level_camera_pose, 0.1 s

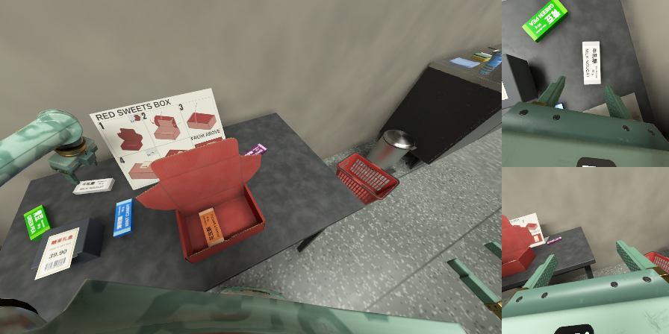R 495 409 77, -29 7 95, 96 2 29, 110. L -568 455 347, -42 91 1, 11 3 99, 72. Base. Head 5 51. Camera 1390, 0 78 63, 100 0 0
R624602269471507595596502529110 L358614337458591501511503599072 B500500500 E500500

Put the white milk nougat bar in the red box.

L347618340455589496496502600072
